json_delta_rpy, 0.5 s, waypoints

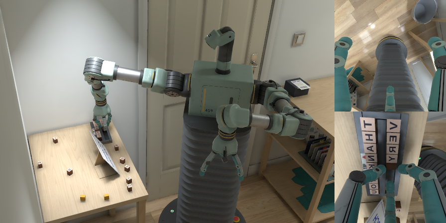R -92 -612 52, -3 3 -100, 2 100 2, 30, tips 0 -18 149, 20 14 148, -23 13 146. L 486 20 358, 0 0 -100, 50 -87 0, 142, tips 0 82 147, 71 -41 147, -71 -41 147. Base. Camera 1628 -70 1361, -82 -9 -56, -13 99 4

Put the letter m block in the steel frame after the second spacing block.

{"right": {"position": {"x": 167.1, "y": -116.5, "z": 12.1}, "rotation": {"roll": -2.5, "pitch": -8.6, "yaw": -12.9}, "grip": 0.23, "thumb": {"thumb_x": 0.0, "thumb_y": -1.8, "thumb_z": -1.6}, "index": {"index_x": 2.0, "index_y": 0.0, "index_z": -1.0}, "middle": {"middle_x": -0.1, "middle_y": 0.1, "middle_z": -0.1}}, "left": {"position": {"x": 0.1, "y": 0.6, "z": -0.1}, "rotation": {"roll": -0.1, "pitch": 0.0, "yaw": 0.0}}}
